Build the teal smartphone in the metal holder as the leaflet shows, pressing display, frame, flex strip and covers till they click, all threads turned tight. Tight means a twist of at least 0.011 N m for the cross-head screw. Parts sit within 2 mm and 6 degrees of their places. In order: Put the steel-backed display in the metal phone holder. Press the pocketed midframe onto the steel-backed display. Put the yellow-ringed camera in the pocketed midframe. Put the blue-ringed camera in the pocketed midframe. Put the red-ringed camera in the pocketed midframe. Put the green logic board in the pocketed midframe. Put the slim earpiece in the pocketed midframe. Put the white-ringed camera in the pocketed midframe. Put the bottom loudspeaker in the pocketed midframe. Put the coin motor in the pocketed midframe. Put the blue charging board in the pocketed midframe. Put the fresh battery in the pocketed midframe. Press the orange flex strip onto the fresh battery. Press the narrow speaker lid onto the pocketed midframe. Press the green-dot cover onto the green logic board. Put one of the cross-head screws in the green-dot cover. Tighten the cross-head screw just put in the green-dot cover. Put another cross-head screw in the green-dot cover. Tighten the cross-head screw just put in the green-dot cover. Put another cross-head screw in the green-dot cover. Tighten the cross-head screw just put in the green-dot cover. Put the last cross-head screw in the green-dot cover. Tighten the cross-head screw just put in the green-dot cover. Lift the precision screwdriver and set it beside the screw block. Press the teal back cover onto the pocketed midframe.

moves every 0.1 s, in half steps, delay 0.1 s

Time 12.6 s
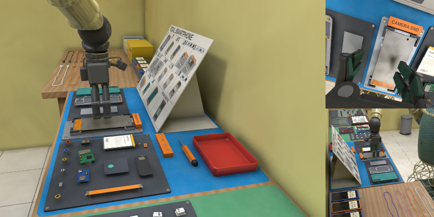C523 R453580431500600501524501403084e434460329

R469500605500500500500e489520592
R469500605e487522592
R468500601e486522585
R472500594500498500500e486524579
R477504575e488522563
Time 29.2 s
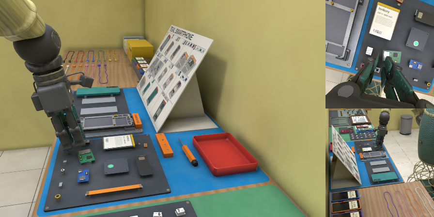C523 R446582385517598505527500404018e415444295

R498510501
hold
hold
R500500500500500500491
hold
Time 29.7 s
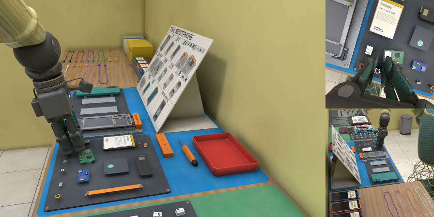C523 R446584385517598505528500404018e416445297

hold
hold
hold
R500500500500500500497
hold
hold
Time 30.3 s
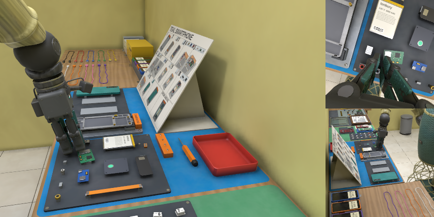C523 R446584385517598505528500404011e416445297

R499490502
R499478502e498502483
R506464510e497502481
R513460522e498502493
R528472553e513506528
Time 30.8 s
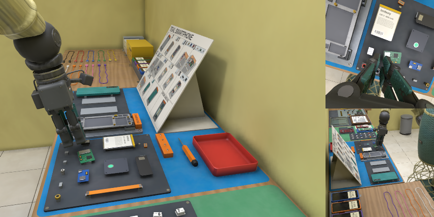C523 R447579386517598505528500404011e415445294

R542488579498502499500e529514563
R552500594
R553500598500502500500
R551498598502504499500e535526581
R551500598502504499500e534530577
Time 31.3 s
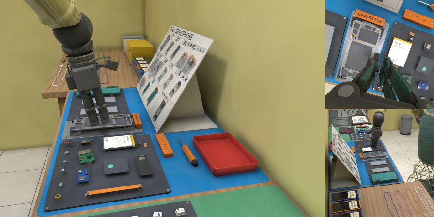C523 R459576409517598504526499403011e422449310

R552502594e532532576
R548502587502502499500e527532571
R537510565e520528557
R524520543e516522543
R511520521e510514525
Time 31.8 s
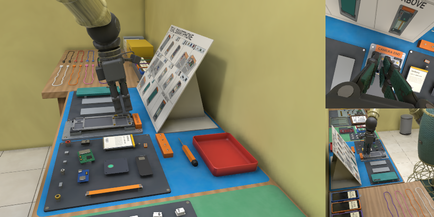C523 R470578431517598504524500403011e430457329

R503514505e504506509
R501506498e499502502
Re499500502
hold
hold
R500502500
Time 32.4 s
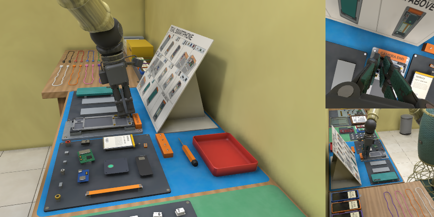C523 R471581432518598505524500403011e432459333

R499504502
R499504502
R500504500
R500504500
R500506500
hold
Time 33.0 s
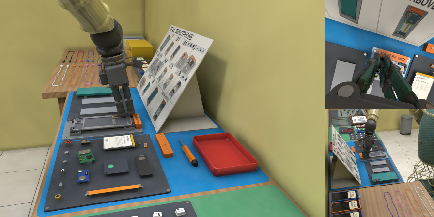C523 R471581432518598505524500403011e432459333

hold
R499500498
R499496498
R500496500498500499500
R500498500
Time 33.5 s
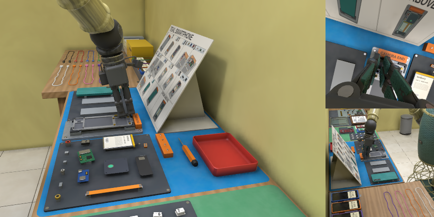C523 R471581432518598505524500403011e432459333

R500504500
R500504500
R500504500
R500504500
hold
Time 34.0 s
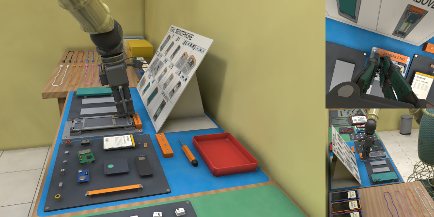C523 R471582432518598504524499403011e432459334

hold
R500502500500500500505
hold
hold
hold
R500498500
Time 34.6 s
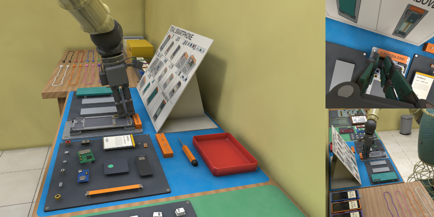C523 R471582432518598504524500403016e432459334

R500490500
R492478492500500500504e494492482
R481470477501502498500e483478469
R463474453502502494500e465460460
R444486428503502490500e444444452
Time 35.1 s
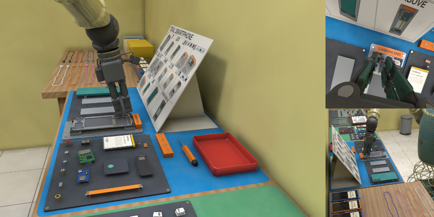C523 R469577428519598504523500403020e430457330

R432494412503502488500e428436450
R428498405502504486500e416434456
R429498405501504488500e411438462
R432500412501502490500e411444469
R443504425500502492500e427458479
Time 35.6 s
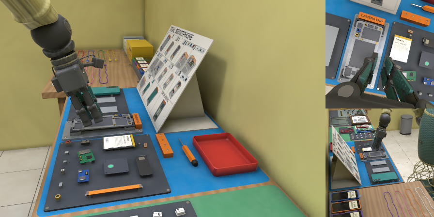C523 R451576404530595507521500402020e410440318

R460512448e453474492
R480512474501502498500e477490500
R494506490e494498500
Re502500501
R500500500
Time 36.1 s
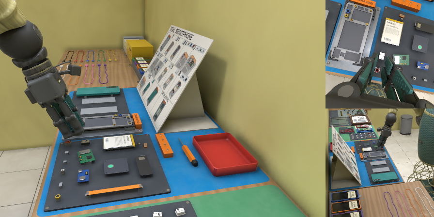C523 R443578394534594507520500402020e397433315

hold
R498508501499498502500
R494518498500496500500
R494526498498496499500
R496524499
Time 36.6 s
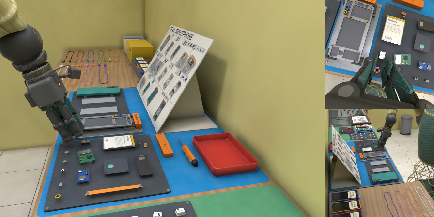C523 R442581394534594507522500402020e398434317

R498516499500500500500
hold
R498500499
hold
R500500500500500500490
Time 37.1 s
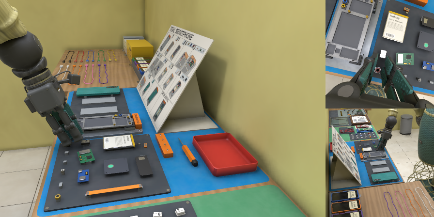C523 R442583394534594507522500402020e397434321

hold
hold
hold
R499500502500500500496
hold
